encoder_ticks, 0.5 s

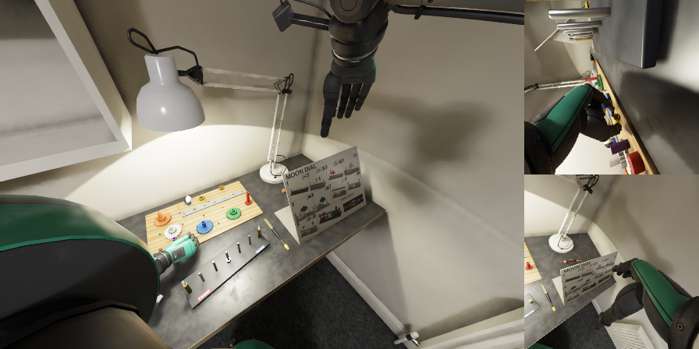R joints 119 9 -88 83 -100 89 -106, 489 86 524, 0 0 -100, 100 0 0, 96, tips 15 -12 123, 21 106 124, 4 106 125, -13 107 122, -28 104 102. L joints -47 30 18 99 -21 7 -10, 286 492 25, 55 61 -58, -74 67 0, 15, tips 15 -26 125, 16 -69 126, 6 -43 74, -10 -40 66, -22 -39 60. Torso joints 342. Base. Camera 94 41 671, 69 38 -62, 47 -88 -2
3398,2148,1047,2990,906,3063,841,96,15,-12,123,21,106,124,4,106,125,-13,107,122,-28,104,102,1512,2385,2254,3178,1808,2133,1932,15,15,-26,125,16,-69,126,6,-43,74,-10,-40,66,-22,-39,60,342,0,0,2048

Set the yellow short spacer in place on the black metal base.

3398,2148,1047,2991,906,3063,841,96,15,-12,123,21,106,124,4,106,125,-13,107,122,-28,104,102,1527,2393,2247,3157,1809,2143,1933,15,15,-26,125,15,-69,126,6,-44,74,-10,-40,66,-21,-39,60,342,0,0,2048
